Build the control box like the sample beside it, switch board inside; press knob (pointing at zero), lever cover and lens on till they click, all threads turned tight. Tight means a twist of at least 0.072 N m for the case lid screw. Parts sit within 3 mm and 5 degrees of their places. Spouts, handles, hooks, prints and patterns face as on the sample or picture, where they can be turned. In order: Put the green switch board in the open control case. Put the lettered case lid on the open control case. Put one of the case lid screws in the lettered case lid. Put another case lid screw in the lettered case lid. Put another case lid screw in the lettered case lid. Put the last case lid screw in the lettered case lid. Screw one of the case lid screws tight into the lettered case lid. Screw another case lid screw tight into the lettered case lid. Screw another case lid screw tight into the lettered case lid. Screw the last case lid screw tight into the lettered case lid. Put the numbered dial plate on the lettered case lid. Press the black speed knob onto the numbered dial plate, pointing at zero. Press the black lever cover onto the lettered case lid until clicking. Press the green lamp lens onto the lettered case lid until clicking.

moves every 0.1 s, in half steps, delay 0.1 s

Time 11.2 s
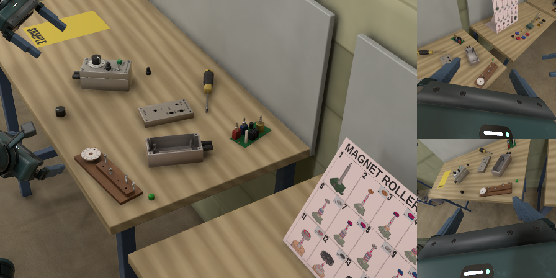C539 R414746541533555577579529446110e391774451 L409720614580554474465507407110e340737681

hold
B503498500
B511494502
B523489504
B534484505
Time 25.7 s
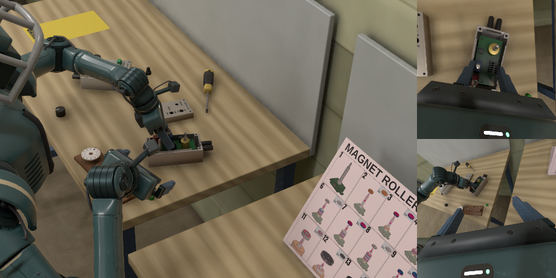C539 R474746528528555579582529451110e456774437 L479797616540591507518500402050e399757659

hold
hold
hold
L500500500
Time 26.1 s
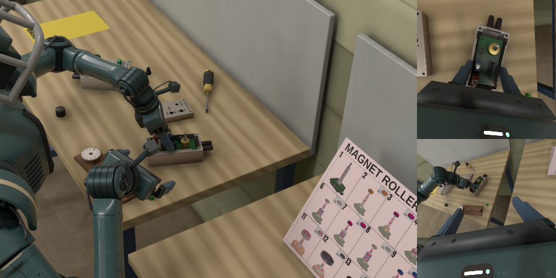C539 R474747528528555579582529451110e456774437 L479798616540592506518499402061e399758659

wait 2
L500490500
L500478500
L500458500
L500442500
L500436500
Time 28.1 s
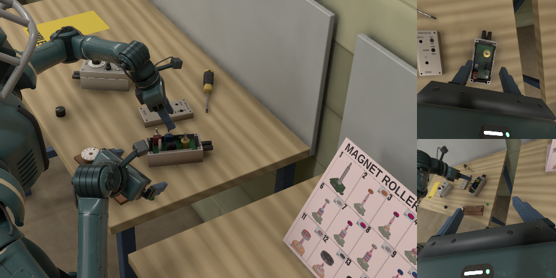C539 R468746528535555576577529443110e439774439 L481779614540592503509499400061e410752665

B486533454
L500500500 B487530456
B488526462
B490521470
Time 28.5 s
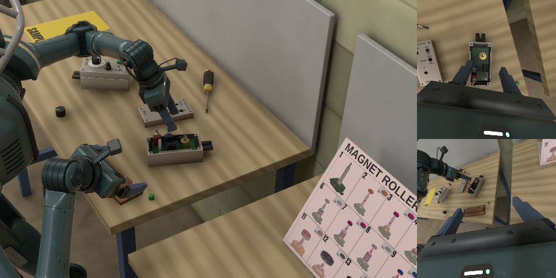C539 R460746528544555571570529435110e423774443 L483779613540592498497499400061e418752671

B494514480
B498506491
B499503498
B498506501
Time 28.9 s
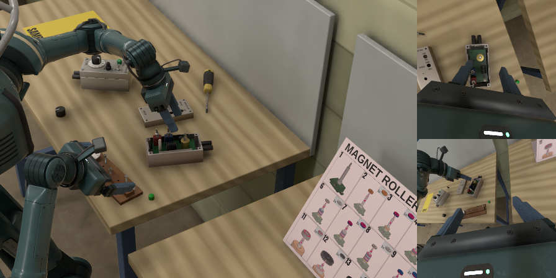C539 R455746529549555568565529430110e414774446 L485779612540592495490499400061e423752674

B497513501
B496520500
B494525500
B493529500
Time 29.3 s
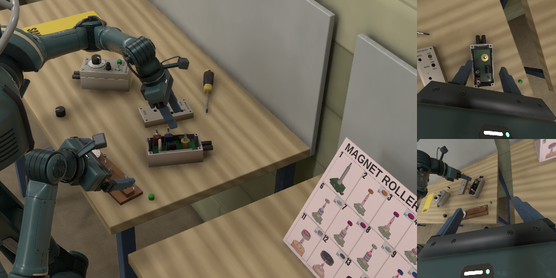C539 R455746534548555568566529430110e413774451 L484779617540592495490499400061e422752679

B492532500
B491534500
B491535500
B491536500
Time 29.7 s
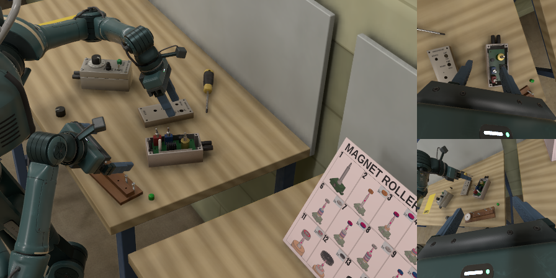C539 R452747548548555568566529430110e411774465 L482779630540592495490499400061e420752692

B492535500
B492534500
B493531500
B493528500
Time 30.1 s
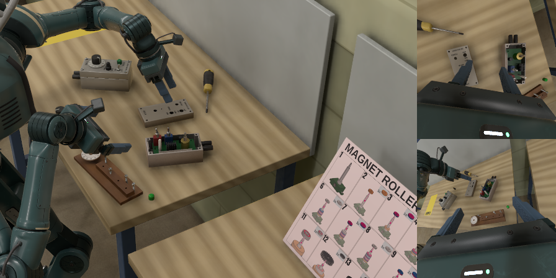C539 R450746563548555568566529430110e408774480 L479779646540592495490499400061e417752708

B494524500
B495519500
B497513500
B498507500
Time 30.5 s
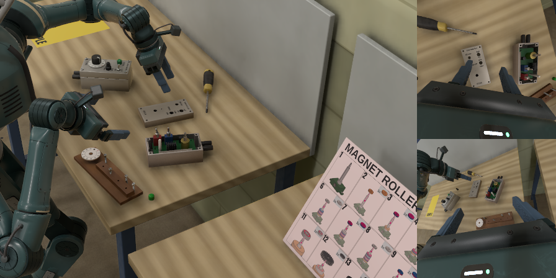C539 R448746574548555568566529430110e407774491 L477779657540591495490499400061e415752719

hold
hold
hold
hold
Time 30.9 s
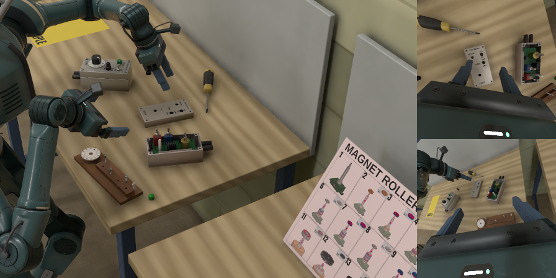C539 R448746576548555568566529430110e406774493 L477779659540592495490499400061e415752721

hold
hold
R502504499497498499500
R507510496490498499500e501484490
R514518492483496498500e503470480
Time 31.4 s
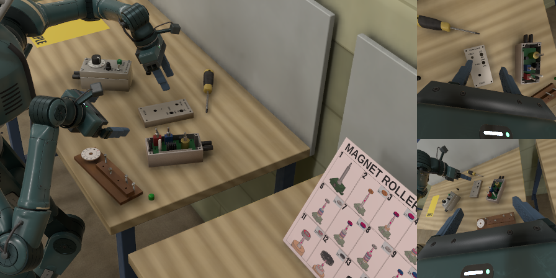C539 R448747576548555568566528430110e406774493 L477779659540592495490499400061e415752721

R522526486477494499500e503458473
R529534477470492499500e501450470
R535540464465492499500e497440465
R540546448462494501500e489434460
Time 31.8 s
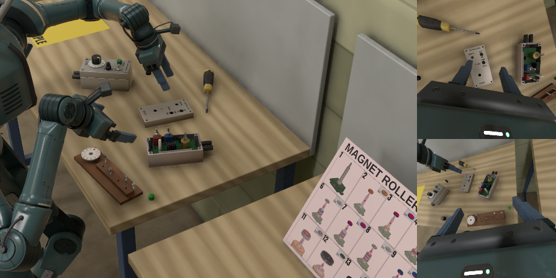C539 R453753572546568558570513430110e406763485 L477779659540591495490499400061e415752721

R542548428460498502500e482430460
R543546412461500504500e473430460
R539544398462502505500e469434465
R535540387465506508500e460438465
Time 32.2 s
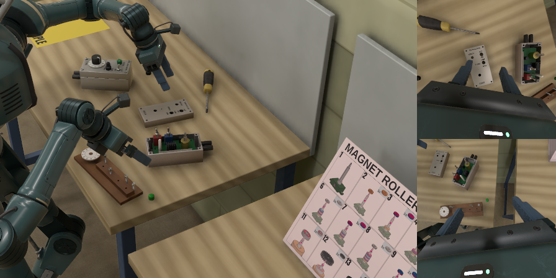C539 R461762558544581539571496430110e403751479 L477779659540592495490499400061e415752721

R528536381470508508500e456446470
R521530381474508507500e452454472
R511526388479510507500e456466479
R505518401483510507500e461474483
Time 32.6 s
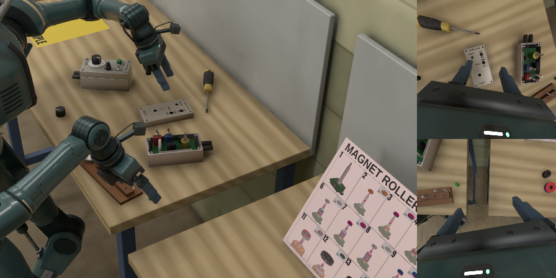C539 R468771530540590515568482429110e391738471 L477779659540592495490499400061e415752721

R499514420488508507500e467476486
R498512444493506504500e477484492
R499506469
R499502489498500501500
